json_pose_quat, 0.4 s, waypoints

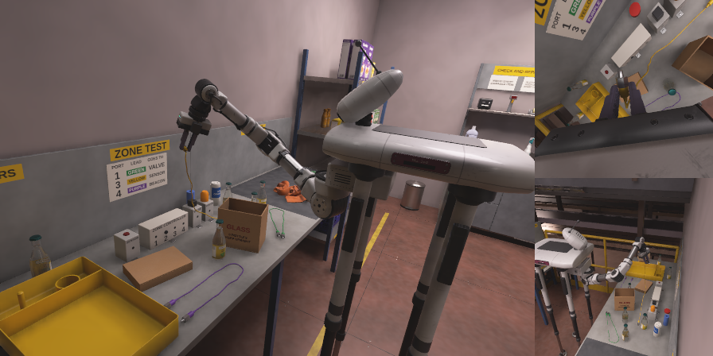R 750 208 1290, 34 10 -94, -52 -81 -27, 18. Base. Camera -13 1025 1562, 43 -85 -32, -88 -48 9
{"arm": {"position": [0.750, 0.208, 1.290], "rotation": [0.099, -0.940, 0.292, -0.148], "gripper": 0.018}, "base": [0.000, 0.000, 0.000]}

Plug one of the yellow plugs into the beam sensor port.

{"arm": {"position": [0.741, 0.277, 1.213], "rotation": [0.098, -0.978, 0.141, -0.115], "gripper": 0.000}}
